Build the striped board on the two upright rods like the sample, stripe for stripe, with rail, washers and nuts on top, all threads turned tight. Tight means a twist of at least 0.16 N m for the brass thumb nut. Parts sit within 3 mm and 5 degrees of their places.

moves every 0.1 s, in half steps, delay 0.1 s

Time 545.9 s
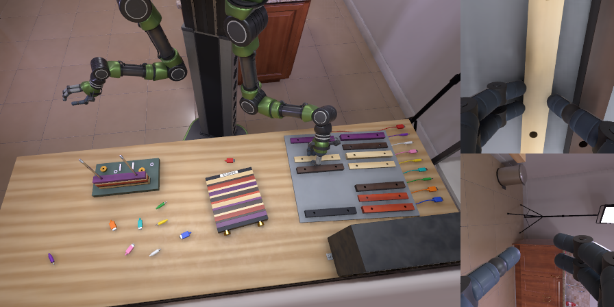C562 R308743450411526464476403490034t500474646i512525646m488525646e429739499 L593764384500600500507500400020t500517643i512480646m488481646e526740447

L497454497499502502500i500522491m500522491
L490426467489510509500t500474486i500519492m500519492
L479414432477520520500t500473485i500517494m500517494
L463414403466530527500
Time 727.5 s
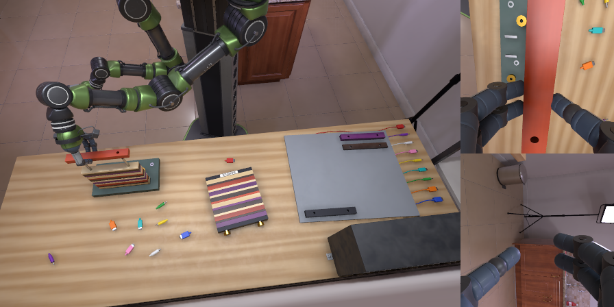C562 R307743450411526464476403490034t500474646i512525646m488525646e429739500 L380698351501600499510499401022t500520644i512481646m488482646e441685410

L503530503
L503540503
L502544501
L503536499
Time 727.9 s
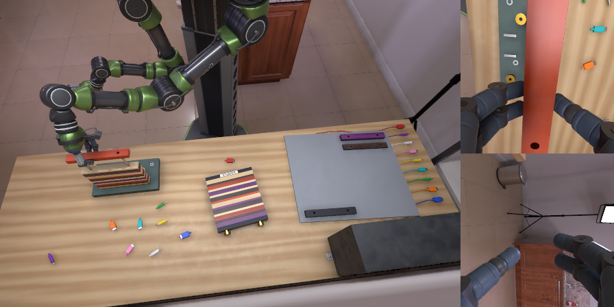C562 R308743450411526464476403490034t500474646i512525646m488525646e429739500 L380702351500600499510499401017t500519644i512484644m488485645e441687411

Lt500482493i500512497m500513496
Lt500494498i500503501m500504500
Lt500500501i500498503m500499502
Lt500503503i500497503m500498502
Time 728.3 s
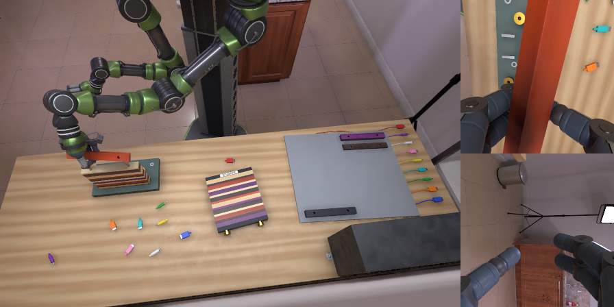C562 R307743450411526464476403490034t500474646i512525646m488525646e430739500 L380705351501600499510499401000t500505640i512495642m488495642e442689411

L503498503t500504503i500496502m500497502
L504498501498500499500t500505503i500496502m500496502
L502498501494500500500t500504503i500496502m500497502
L504498501487500500500t500504502m500497502
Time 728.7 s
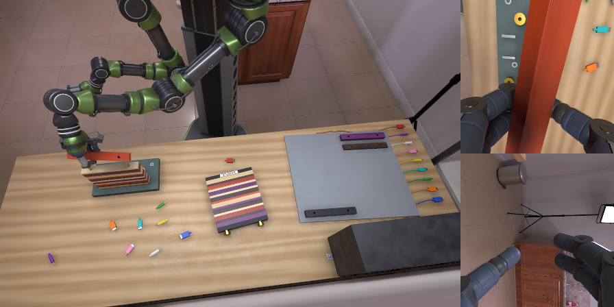C562 R307743450411526464476403490034t500474646i512525646m488525646e429739500 L380705351501600499510498401001t500510643i512491645m488492644e442689411

L504498501481498500500t500508502i500493502m500490502
L504496501477498501500m500490502
L502496501475498500500m500493501
L502496501473498499500m500498500
